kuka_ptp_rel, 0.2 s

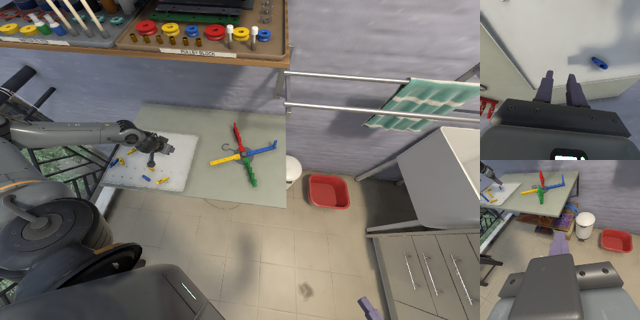R joints -16 113 -56 127 35 27 57, 310 -327 229, 49 76 -43, 84 -55 0, 0. L joints 65 100 -108 110 -30 -27 106, 310 604 86, 32 27 -91, -30 94 18, 28. Torso joints 515. Base. Camera 209 40 808, 35 29 -89, 63 -77 0

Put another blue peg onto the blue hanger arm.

L: PTP_REL {A1 0.13, A2 -1.65, A3 -0.01, A4 -5.71, A5 -3.36, A6 -0.78, A7 21.32}
